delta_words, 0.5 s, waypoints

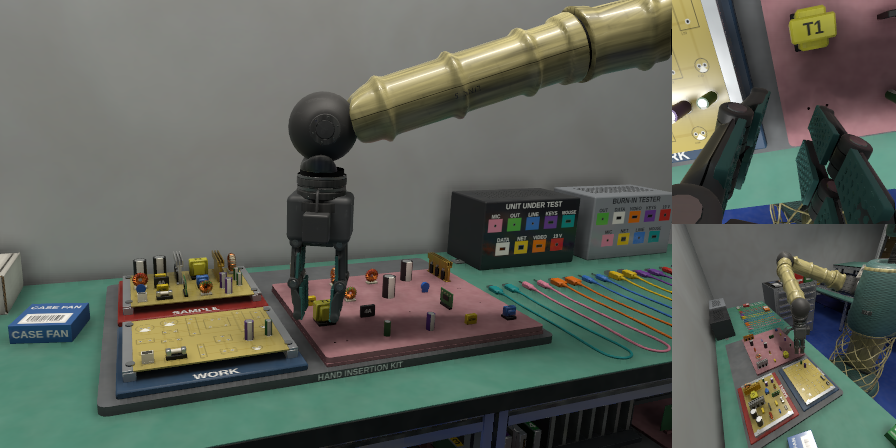R -16 271 693, -1 100 1, 99 1 -11, 34. Camera 359, 1 23 97, 100 -3 0

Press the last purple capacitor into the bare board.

R right 167 down 3 away 43 ccw 27 tipright 1
